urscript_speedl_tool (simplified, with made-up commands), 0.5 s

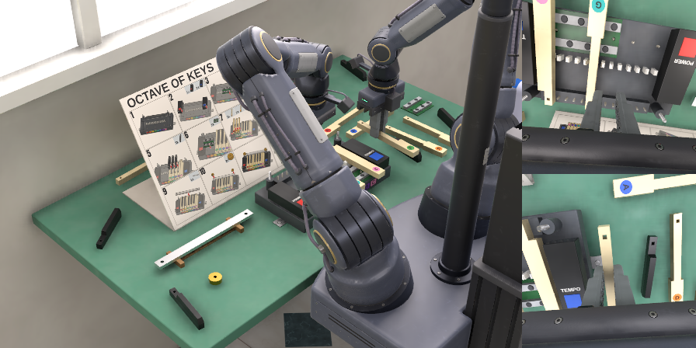R 254 1054 1610, -2 100 2, 74 0 67, 11. L 94 1026 1493, 2 100 -1, -67 0 -74, 16. Base. Camera 1132, -1 59 81, 100 2 0

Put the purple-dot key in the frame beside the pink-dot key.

right: speedl(in_tool([0.016, -0.262, -0.067, 0.00, 0.00, -0.03]), a=5)
right: rq_move(255)
left: speedl(in_tool([-0.119, 0.254, -0.021, 0.10, 0.20, -0.59]), a=5)
left: rq_move(206)
set_base([0.000, 0.000, 0.000])
